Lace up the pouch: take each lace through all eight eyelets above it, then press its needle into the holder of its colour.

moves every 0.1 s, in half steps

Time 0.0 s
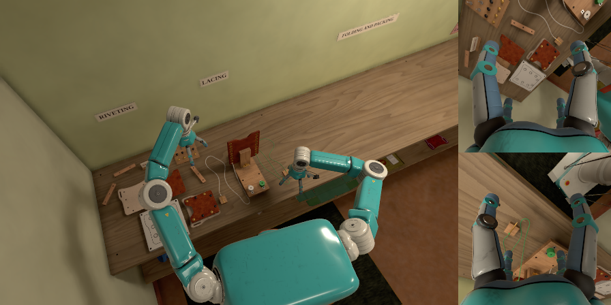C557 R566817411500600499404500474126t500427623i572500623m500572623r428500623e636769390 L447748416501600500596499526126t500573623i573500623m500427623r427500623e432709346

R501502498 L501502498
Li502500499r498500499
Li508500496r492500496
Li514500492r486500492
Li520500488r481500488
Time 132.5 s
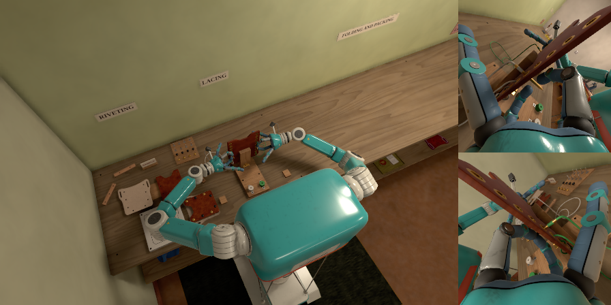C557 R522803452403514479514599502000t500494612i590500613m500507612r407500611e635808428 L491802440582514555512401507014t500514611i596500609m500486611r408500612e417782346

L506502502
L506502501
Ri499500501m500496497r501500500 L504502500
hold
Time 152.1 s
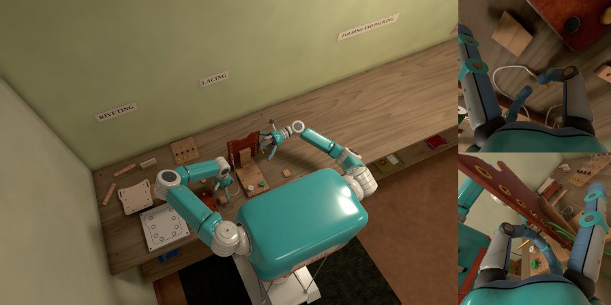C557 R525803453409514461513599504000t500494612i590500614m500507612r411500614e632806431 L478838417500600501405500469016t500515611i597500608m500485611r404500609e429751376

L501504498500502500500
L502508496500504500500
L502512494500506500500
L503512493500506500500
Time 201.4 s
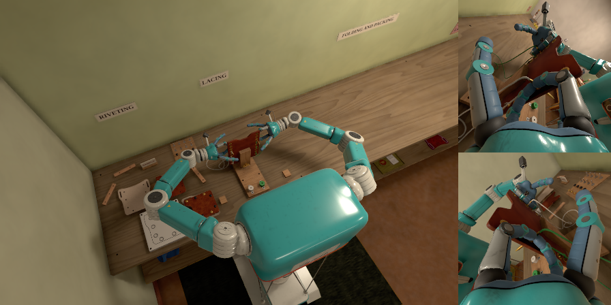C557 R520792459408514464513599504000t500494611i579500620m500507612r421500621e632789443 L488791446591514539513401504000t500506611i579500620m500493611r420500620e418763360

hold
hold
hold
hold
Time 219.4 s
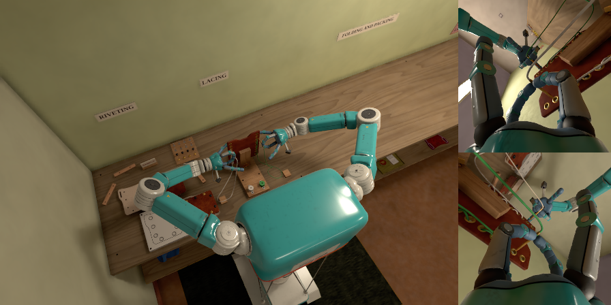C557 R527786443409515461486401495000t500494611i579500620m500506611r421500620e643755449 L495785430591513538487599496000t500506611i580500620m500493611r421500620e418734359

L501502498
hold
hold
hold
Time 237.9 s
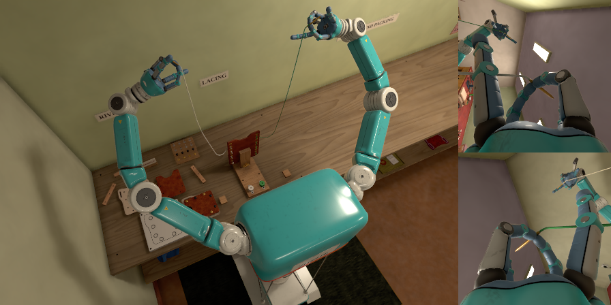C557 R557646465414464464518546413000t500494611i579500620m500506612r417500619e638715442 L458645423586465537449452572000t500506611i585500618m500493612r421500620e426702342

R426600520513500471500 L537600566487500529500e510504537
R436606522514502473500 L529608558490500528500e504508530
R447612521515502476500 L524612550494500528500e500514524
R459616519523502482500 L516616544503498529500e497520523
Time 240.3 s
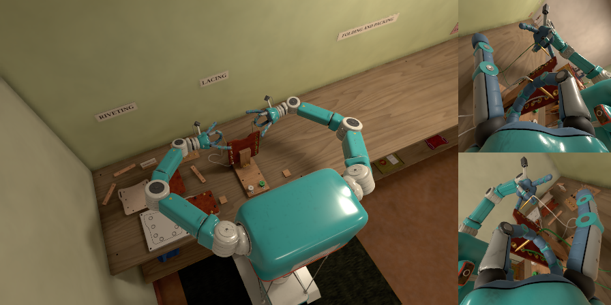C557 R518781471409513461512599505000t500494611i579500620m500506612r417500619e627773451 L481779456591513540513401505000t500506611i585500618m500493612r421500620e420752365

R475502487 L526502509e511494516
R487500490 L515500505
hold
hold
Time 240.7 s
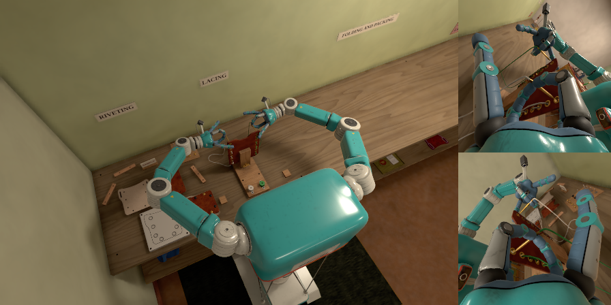C557 R516781470409513461512599505000t500494611i579500620m500506612r417500619e625773451 L483779457591513540513401505000t500506611i585500618m500493612r421500620e422752368

hold
hold
hold
hold
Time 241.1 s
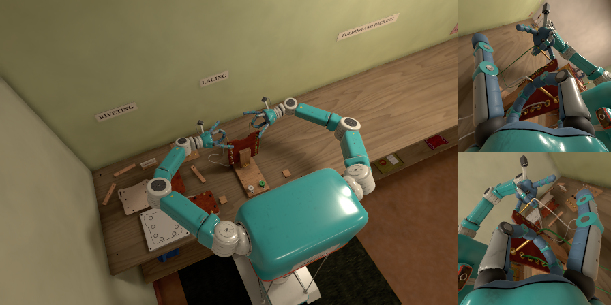C557 R516781470409513461512599504000t500494611i579500620m500506612r417500619e625773451 L483779457591514540513401505000t500506611i585500618m500493612r421500620e422752368

hold
hold
hold
hold
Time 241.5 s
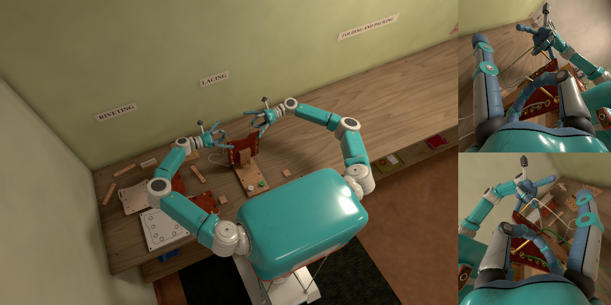C557 R516781470409513461512599504000t500494611i579500620m500506612r417500619e625773451 L483779457591514540513401505000t500506611i585500618m500493612r421500620e422752368

hold
hold
hold
hold
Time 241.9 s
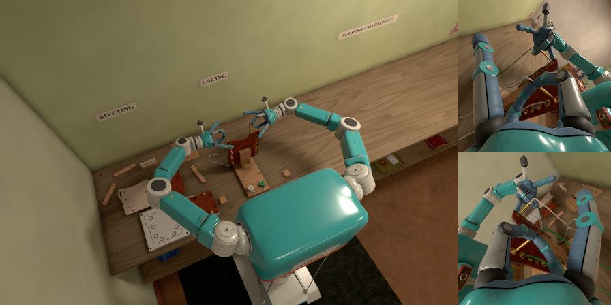C557 R516781470409513461512599505000t500494611i579500620m500506612r417500619e625773451 L483779457591514540513401505000t500506611i585500618m500493612r421500620e422752368

hold
hold
hold
R500502496 L503500497501502498500
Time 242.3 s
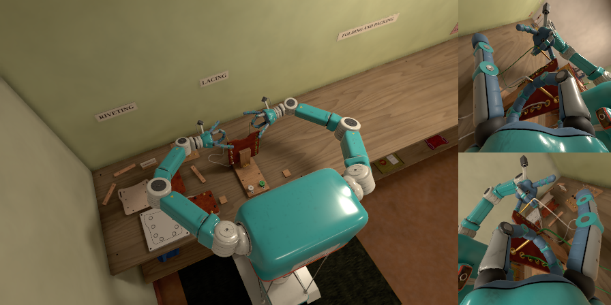C557 R516781470409513462512599505000t500494611i579500620m500506612r417500619e625773451 L483779457591513540513401505000t500506611i585500618m500493612r421500620e422752368

R499502493502502501500 L504500495503504499500
R497500492 L504500495502504501500
L504500495
R501502492 L506500492500502500500
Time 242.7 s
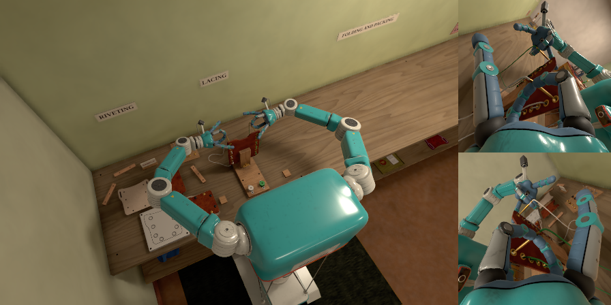C557 R515781469408513462512599505000t500494611i579500620m500506612r417500619e626773451 L484779456592513538513401504000t500506611i585500618m500493612r421500620e422752368

R506502485 L506502487
R510502476 L510502478
R514502469 L514502469
R515502465 L514502462
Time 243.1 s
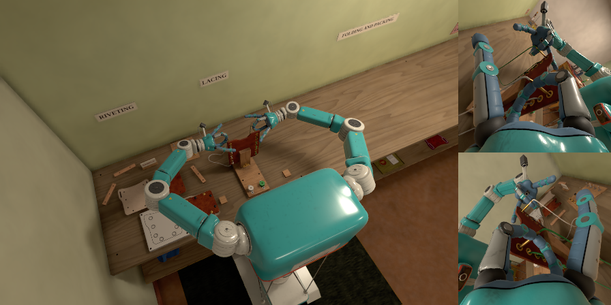C557 R517781464408513462512599505000t500494611i579500620m500506612r417500618e630774450 L486779451592513538513401503000t500506611i585500618m500493612r421500620e420752365

R515502465 L513502464
R512502472 L512502472
R508502482 L508502482
L504500491
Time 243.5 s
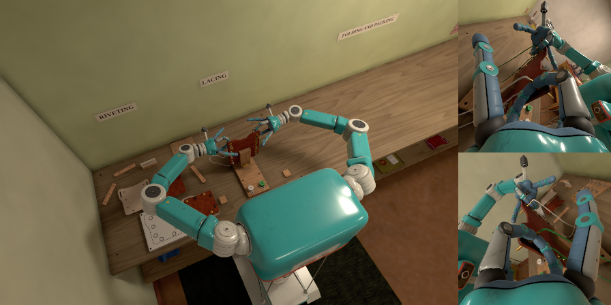C557 R519781459408513463512599505000t500494611i579500620m500506612r416500618e634774449 L488780447592513538513401503000t500506611i585500618m500493612r421500620e417751361

R502502496
hold
L501502498
hold
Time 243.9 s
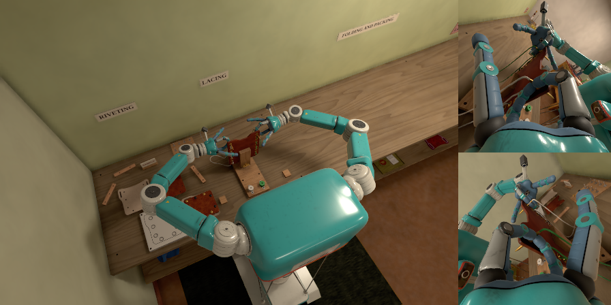C557 R520781459408513462512599505000t500494611i579500620m500506612r416500618e634774449 L488780446592513538513401503000t500506611i585500618m500493612r421500620e417751361

hold
hold
hold
Rt500504498m500494496
hold
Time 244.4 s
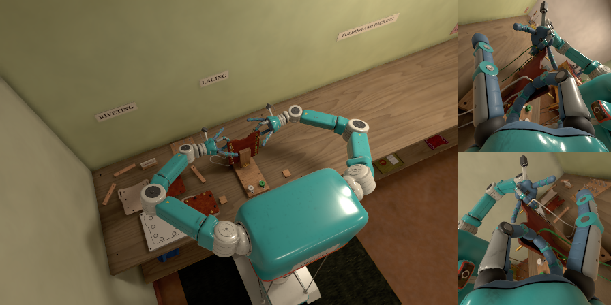C557 R520781459408513462512599505000t500494611i579500620m500506612r416500618e634774449 L488780446592513538513401504000t500506611i585500618m500493612r421500620e417751361

hold
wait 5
Rt500503498m500495497r498500499 Lt500497498m500505497
Rt500501499m500499499r499500500 Lt500499499i501500500m500501499
Rt500499500m500501500 Lt500501500m500499500
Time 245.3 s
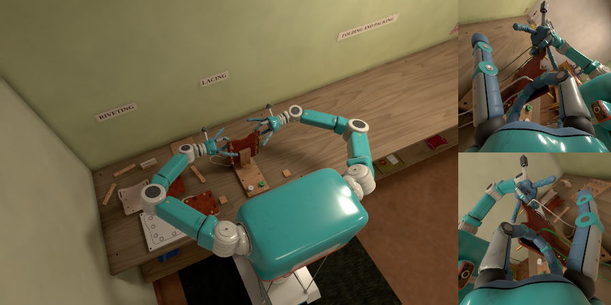C557 R520781459408513462512599505000t500494612i579500620m500506612r415500618e634774449 L488780446592513538513401504000t500506611i585500618m500493612r421500620e417751361

Rt500497500m500503500r501500500 Lt500503500m500497500
Rt500496500m500504500 Lt500504500m500496500
Rt500493500i504500498m500507500r496500497 Lt500507500i503500498m500493500r496500498
Rt500493500i509500494m500508500r492500495 Lt500507500i507500495m500493500r490500494
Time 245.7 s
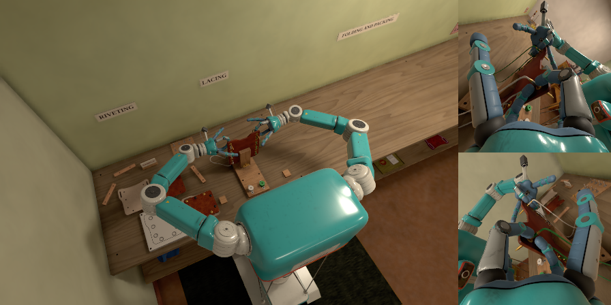C557 R520781459408513462512599505007t500490612i580500620m500510612r419500620e634774449 L488780446592513538513401504007t500510611i585500617m500490612r421500620e417751361

Ri511500493r487500491 Li508500494r489500493
Ri510500493r490500493 Lt500503500i507500495r489500493
Ri507500495m500501499r494500496 Li504500496r492500494
R503500499i505500496r497500497 L499500497i504500497r494500495
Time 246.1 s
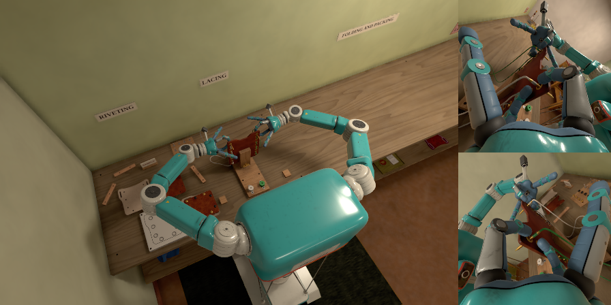C557 R520781459408513462512599505018t500485612i591500612m500516612r409500613e634774449 L488780446592513538513401504017t500515611i593500611m500485612r407500611e417751361

R510498502i504500497r496500496 L490500493r497500497
R521498507r495500496 L481498489r498500498
R527498507i503500498 L475498487498498499500i501500499r498500498e491488485
R531498505498498499500 L475498483e489486480
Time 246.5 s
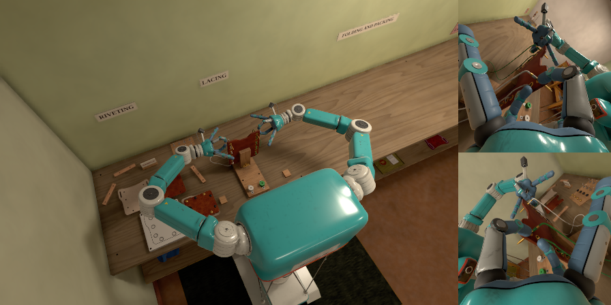C557 R523781461408513462512599505017t500485612i596500609m500515611r404500609e637774448 L485779445592513538512401504018t500516611i596500609m500485612r408500612e416750358

R530500491 L486500472r498500498e487492475
R525500478501498498500 L497502466r498500498e484496471
R516502474 L507502468500498500500e489498476
R508506475500498500500 L512504477r497500497e491498485
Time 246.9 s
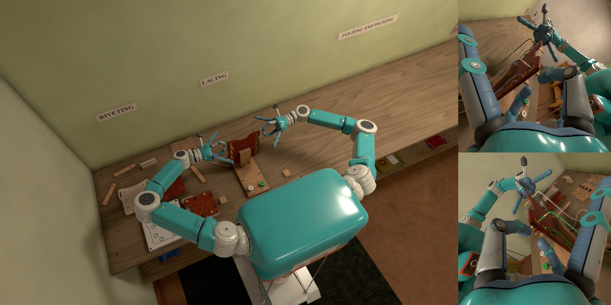C557 R529780457409514461513599505017t500485612i597500608m500515611r404500609e642772447 L484779438591513539512401505018t500516611i596500609m500485612r410500614e414749353

R504506486 L507504488e497498492
Le501498498
hold
hold
hold
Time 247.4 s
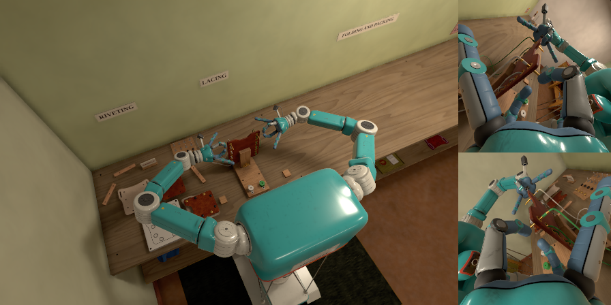C557 R529781456409514461513599505017t500485612i597500608m500515611r404500609e643773446 L484779437591513539512401505018t500516611i596500609m500485612r410500614e413749352

R499500497500502500500 L503502499
R492502494500510500500 L510502502502492501500
R483502488500516500500 L518502503502484501500
R479502484500520500500 L524504506500480500500
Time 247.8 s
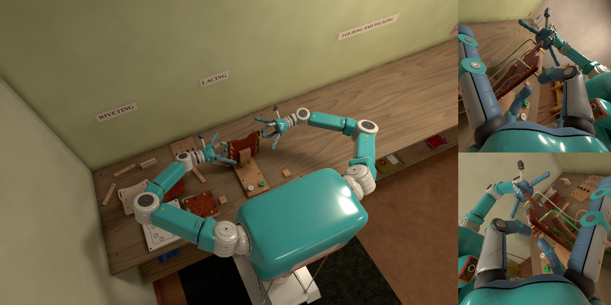C557 R527781456407514465513599504017t500485612i597500608m500515611r404500609e644773446 L486779438589513543512401505018t500516611i596500609m500485612r410500614e413750351

R478502486500522500500 L525504508500478500500
R481502489500520500500 L521504507500480500500
R484502491502516501500 L516502503500484500500
R490502493500510500500 L511500500500490500500
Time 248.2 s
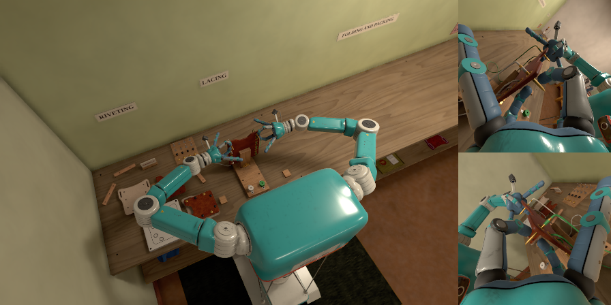C557 R522781453403514481514599502017t500485612i597500608m500515611r404500609e644770446 L490780440581513557511401507018t500516611i596500609m500485612r410500614e412754350

R495502496500506500500 L506502501
R499500497
hold
hold
Rt500505499m500496500 Lt500496500m500505500r494500494
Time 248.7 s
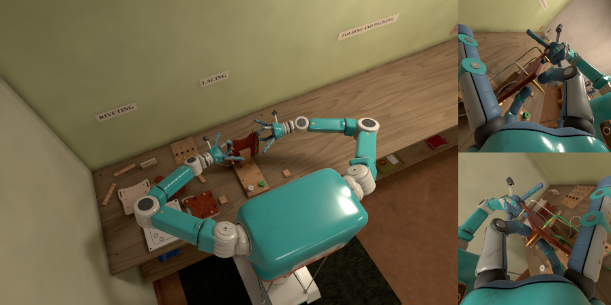C557 R521781453402514483514599502017t500485612i597500608m500515611r404500609e644770447 L491780441580513558511401507018t500516611i596500609m500485612r410500614e412754350

Rm500495500 Lt500495500m500506500
Rt500505500 Lt500495500
Rt500504500m500495500 Lt500495500m500506499
Rt500504500m500495500 Lt500495500m500506499
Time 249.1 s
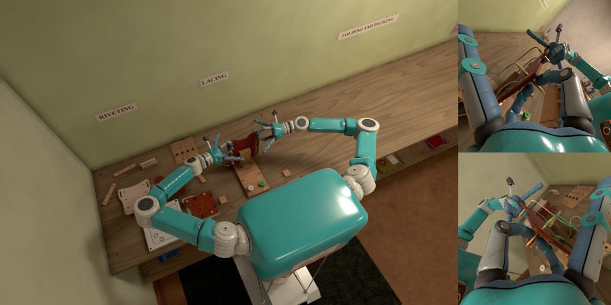C557 R521781453402514483514599502007t500490611i597500608m500511611r404500609e644770447 L491780441580513558511401507006t500510611i596500609m500490612r408500612e412754350

Rt500505500m500495500 Lt500495500m500506500
Rt500505500m500495500 Lt500495500m500505500
Rt500503500 Lt500498498i499500501m500502498r496500497
Rt500500499i498500501m500498498r501500501 Li497500503m500502497r498500498
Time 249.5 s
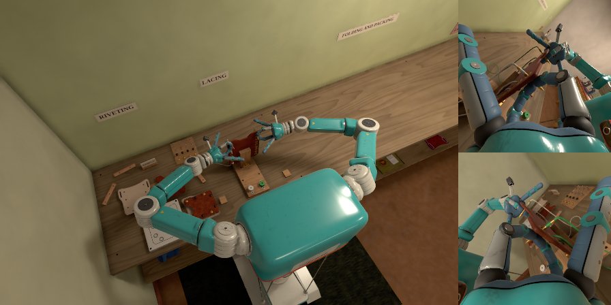C557 R522781453402514483514599502000t500494612i597500608m500507612r404500609e644770447 L491780441580513558511401507000t500506612i596500609m500494613r407500612e412754350

Rt500500498i497500502r502500502 Li496500504r499500499
Ri497500502
Rt500502499i497500503m500497498r502500502 Lt500499499i499500501r503500502
hold
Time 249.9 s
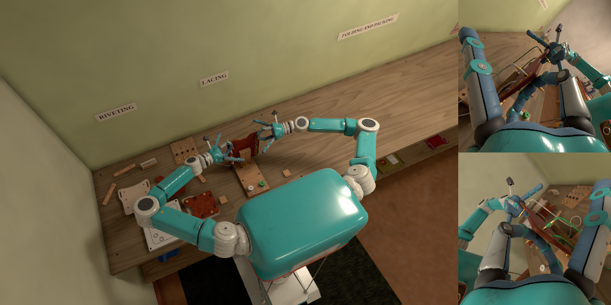C557 R522781453402514483514599502000t500494611i593500611m500507611r406500610e644770447 L491780441580513558511401507000t500507611i593500612m500494611r407500611e412754350

Ri497500503m500497499
Ri499500501r501500501
hold
hold
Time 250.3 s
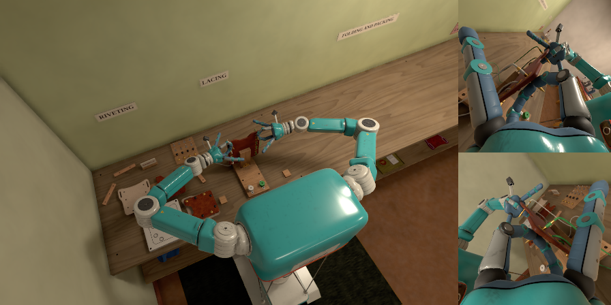C557 R521781453402514483514599502000t500494611i592500613m500507612r407500611e644770447 L491780441580513558511401507000t500507611i593500612m500494611r409500613e412754350

hold
hold
hold
R501500492500492500500 L505500493502506501500
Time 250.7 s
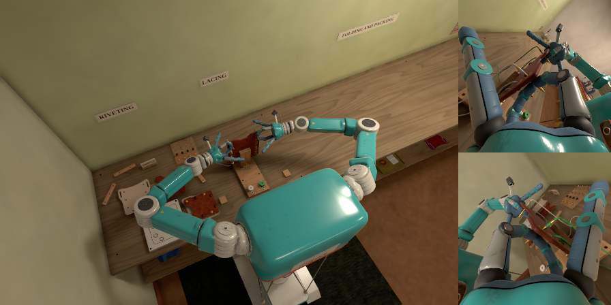C557 R522781453403514482514599502000t500494611i592500613m500507612r407500612e644770447 L491780441581513558511401507000t500507611i593500612m500494611r409500613e412754350

R503498488500486500500t500503498m500495497r501500501 L507498490502512501500t500498498i499500501m500503497r502500502
R507500483500480500500i499500501m500495496r502500502 L508498486500520500500i498500502m500504497r503500503
R510500478500476500500i498500501r503500502 L509500480500524500500t500497498i497500502r505500503
R512502477500476500500i498500502 L508500475500522500500i497500502r503500502e505478513
